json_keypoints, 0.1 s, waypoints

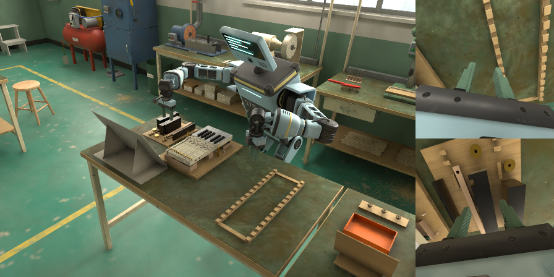R 534 -347 114, 0 0 -100, 28 -96 -1, 56. L 441 357 173, 0 0 -100, 24 97 0, 37. Base. Camera 1375 1306 1032, -49 -71 -50, -83 56 1
{"right": {"points": [534.3, -347.9, 234.5, 523.5, -310.8, 114.7, 544.5, -383.9, 114.3]}, "left": {"points": [441.1, 357.0, 292.5, 448.0, 384.5, 172.6, 434.3, 329.6, 172.5]}, "base": [0.0, 0.0, 0.000]}

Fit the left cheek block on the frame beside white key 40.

{"right": {"points": [533.9, -347.8, 231.5, 524.2, -314.7, 111.6, 543.6, -380.0, 111.3]}, "left": {"points": [442.0, 355.5, 292.0, 449.4, 383.2, 172.1, 435.2, 328.4, 171.9]}, "base": [0.2, 0.1, 0.000]}
